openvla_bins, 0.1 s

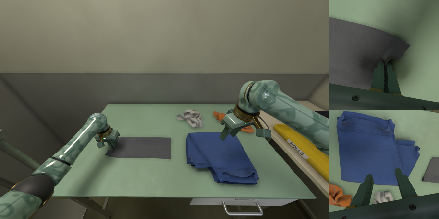R 266 108 460, -3 73 68, -94 21 -27, 44. L -303 219 654, 8 79 61, -100 6 6, 3. Base. Head 0 38. Camera 1389, 0 -79 -62

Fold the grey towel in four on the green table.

128 128 128 128 128 128 101 129 123 125 128 127 130 9 128 128 128 128 128
